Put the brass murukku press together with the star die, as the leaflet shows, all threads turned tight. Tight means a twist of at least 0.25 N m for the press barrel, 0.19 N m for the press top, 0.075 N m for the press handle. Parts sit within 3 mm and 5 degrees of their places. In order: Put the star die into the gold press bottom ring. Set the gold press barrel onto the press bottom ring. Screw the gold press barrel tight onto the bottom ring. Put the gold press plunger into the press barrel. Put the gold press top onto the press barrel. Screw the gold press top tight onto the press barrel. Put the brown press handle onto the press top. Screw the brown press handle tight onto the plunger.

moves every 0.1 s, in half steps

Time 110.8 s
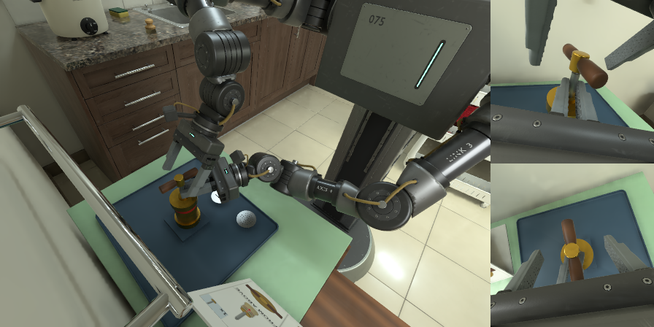C545 R468606339455579458432500574094e470520412 L468615339407507465464500593011e581605323

hold
hold
R500500500506500494500
R502502500515500483500
R502504500525500473500
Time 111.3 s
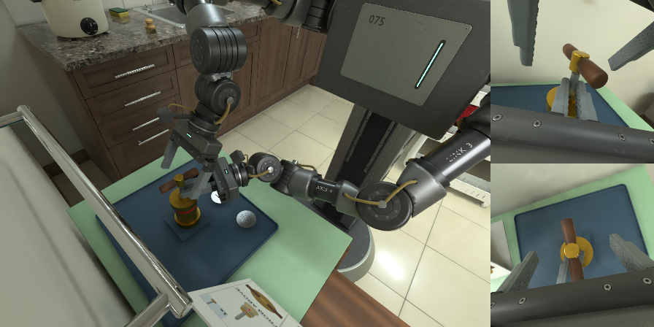C545 R468606339461585464432500574110e470519412 L468615339407507465464500593011e581605323

R502504502530500468500
R502504502534500464500
R504502502536500462500
R504502502536500462500
R506500502534500462500
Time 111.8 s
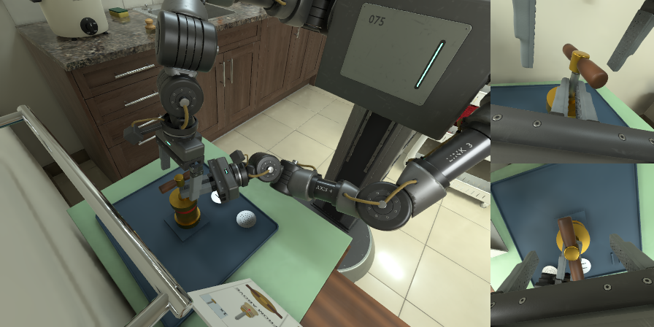C545 R469607339490599492432500574110e473518404 L468615339407507465464500593011e581605323

R518500503526500471500
R538498504513500485500
R552500501
R552500495
R555500481e515494479
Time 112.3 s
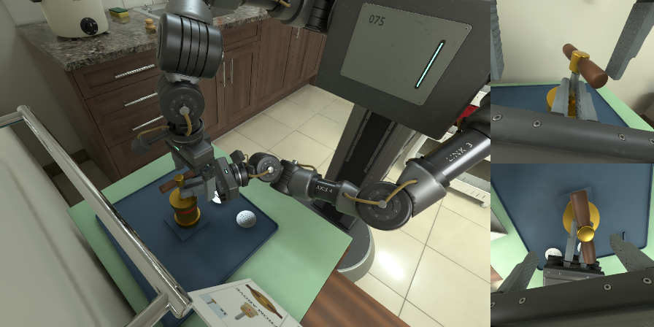C545 R477607339500600500432500574110e477519397 L468615339407506465464500593011e581605323

R564500469
R559500453
R542500436
R510500426
R478502427
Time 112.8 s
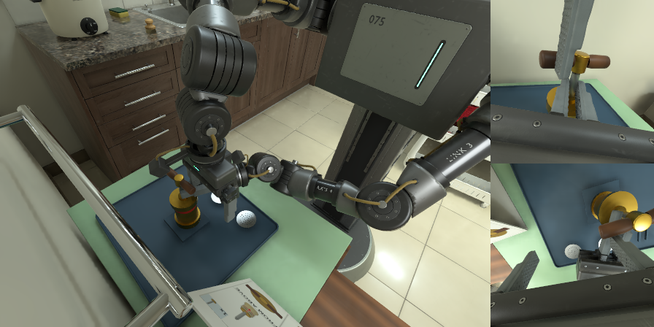C545 R488607327500600500432500574110e486519385 L468615339407507464464500593011e581605323

R449502443
R430500468
R424498502
R432500534
R451502559
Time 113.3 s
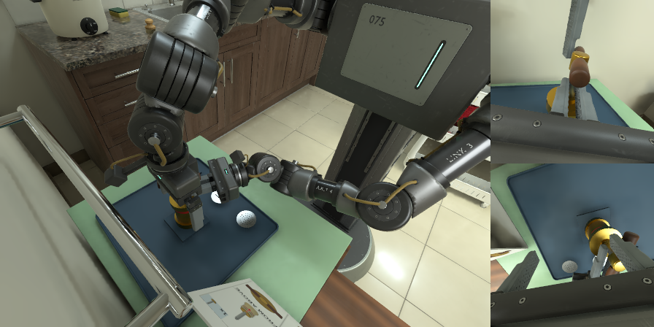C545 R472607323501600500432500574110e491523379 L468615339407507465465500594011e581605323

R478500575
R512498573
R543498562
R566500538e476486541
R576500508e500490504
